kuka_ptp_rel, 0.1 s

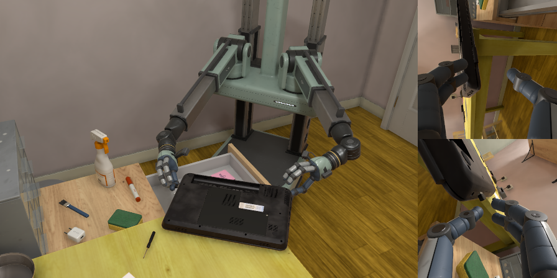R joints -4 79 267 106 -33 -82, 921 17 254, 81 58 -2, 28 -36 89, 11, tips 0 -15 146, 12 14 146, -12 14 146. L joints 32 83 180 73 -68 -88, 740 352 243, 76 -56 -31, -28 15 -95, 56, tips 0 37 146, 12 -36 147, -12 -36 147. Torso joints 373. Camera 1652 529 1000, -74 -38 -55, -46 89 1

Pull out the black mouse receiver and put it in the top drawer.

R: GRIP(11.7)
L: PTP_REL {A1 0.64, A2 -0.24, A3 17.4, A4 2.31, A5 -2.58, A6 -1.64}
L: GRIP(56.9)
